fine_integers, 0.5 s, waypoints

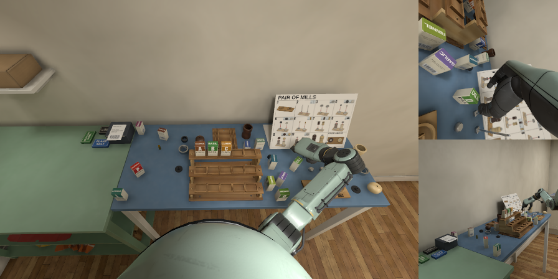R 638 -392 119, 40 -29 -87, 67 74 6, 31, tips 19 21 149, 19 91 150, 8 52 89, -13 48 80. Base. Head 5 50. Camera 107 5 837, 64 5 -77, 8 -100 0
63755,-39220,11914,9607,24558,-1682,3148,1920,2115,14874,1946,9133,15045,798,5212,8947,-1322,4812,7960,0,0,0,798,8787

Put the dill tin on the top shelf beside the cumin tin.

63852,-39316,10158,9444,24509,-1808,3155,1931,2095,14873,1968,9144,15050,792,5223,8969,-1322,4862,7890,3,0,1,800,8787
